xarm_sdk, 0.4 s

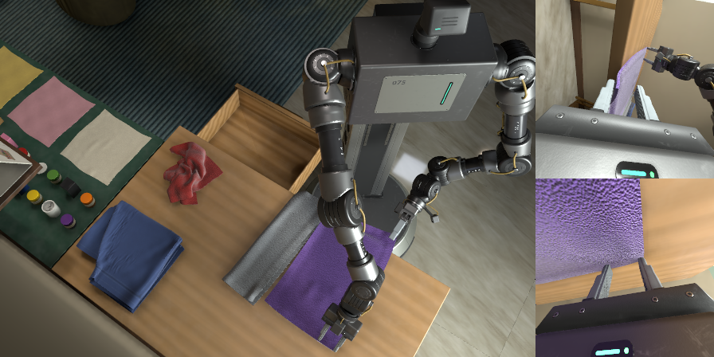R 693 -245 819, 48 -39 -79, 62 78 0, 46. L 356 -3 825, 74 -59 -31, 24 -20 95, 36. Base. Camera 965 -400 2482, -46 -1 -89, 2 100 -3
right.set_servo_cartesian([693.4, -245.3, 818.5, -179.8, 38.1, 141.5])
right.set_gripper_position(359)
left.set_servo_cartesian([355.9, -2.7, 824.9, 108.2, 0.0, 51.3])
left.set_gripper_position(282)
base.move(0.0, 0.0, 0.0)

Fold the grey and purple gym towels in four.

right.set_servo_cartesian([692.5, -246.3, 814.3, -179.8, 38.2, 141.5])
right.set_gripper_position(328)
left.set_servo_cartesian([357.6, -3.2, 822.7, 108.2, -0.1, 51.2])
left.set_gripper_position(258)
base.move(-0.1, 0.0, 0.0)
